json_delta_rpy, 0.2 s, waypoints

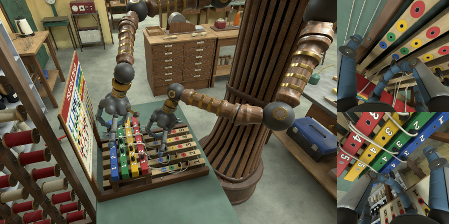R 847 -212 224, 34 -16 -93, 83 -41 37, 0, tips 0 -7 165, 115 0 177, 0 8 165, -130 0 171. L 663 -110 104, 34 -16 -93, -83 41 -38, 0, tips 0 7 164, 115 0 177, 0 -8 163, -116 0 177. Base. Camera 1078 470 853, -51 -58 -63, -75 66 -1

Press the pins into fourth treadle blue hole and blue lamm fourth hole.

{"right": {"position": {"x": 0.2, "y": 0.0, "z": -2.2}, "thumb": {"thumb_x": 0.0, "thumb_y": 15.2, "thumb_z": -13.8}, "index": {"index_x": 0.8, "index_y": 0.0, "index_z": 0.2}, "middle": {"middle_x": 0.6, "middle_y": -22.2, "middle_z": -18.9}, "ring": {"ring_x": -0.2, "ring_y": 0.1, "ring_z": 0.0}}, "left": {"position": {"x": -0.2, "y": -1.1, "z": 0.5}, "thumb": {"thumb_x": 0.0, "thumb_y": -13.6, "thumb_z": -12.0}, "index": {"index_x": 0.4, "index_y": 0.0, "index_z": -0.1}, "middle": {"middle_x": -0.7, "middle_y": 19.6, "middle_z": -16.5}, "ring": {"ring_x": -0.7, "ring_y": 0.0, "ring_z": -0.5}}}
